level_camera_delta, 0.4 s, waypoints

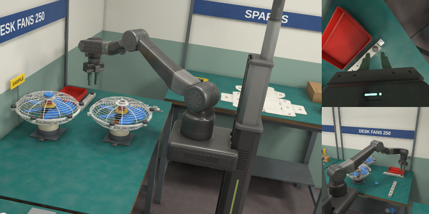R -296 780 2099, 0 100 0, 76 1 65, 30. Base. Camera 865, 4 39 92, 99 -12 0

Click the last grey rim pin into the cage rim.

R500551499 B500500500
